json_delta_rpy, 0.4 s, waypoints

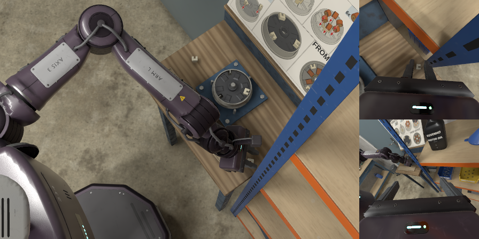R 348 -391 316, 52 69 -51, 54 -72 -43, 110. L 568 -42 54, 44 -35 -82, -62 -78 0, 26. Base. Camera 332 -192 1291, 9 26 -96, 89 -46 -4

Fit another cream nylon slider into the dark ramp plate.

{"right": {"position": {"x": 0.5, "y": -0.1, "z": -0.2}, "rotation": {"roll": -0.1, "pitch": -0.1, "yaw": 0.0}}, "left": {"position": {"x": -0.2, "y": -1.1, "z": -19.5}, "rotation": {"roll": -0.2, "pitch": -0.1, "yaw": 0.1}}, "base": {"forward": 0.1, "left": -0.4, "turn_left": 0.0}}
